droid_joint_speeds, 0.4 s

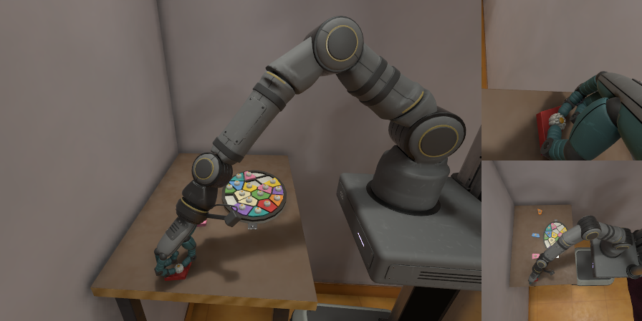R joints 2 46 20 95 36 11 -70, 549 187 860, 0 0 -100, 72 69 0, 7, tips 15 24 91, 15 51 92, 6 37 62. Torso joints 578. Base. Camera 383 513 1289, 9 -88 -47, -99 -10 -1

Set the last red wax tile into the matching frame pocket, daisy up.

[0.12, -0.33, -0.01, 0.28, 0.05, 0.01, 0.09, 0.97, 0.000, 0.005, 0.000, 0.000, -0.006, -0.001, 0.000, 0.000, -0.007, 0.000, 0.000, 0.000, 0.000]
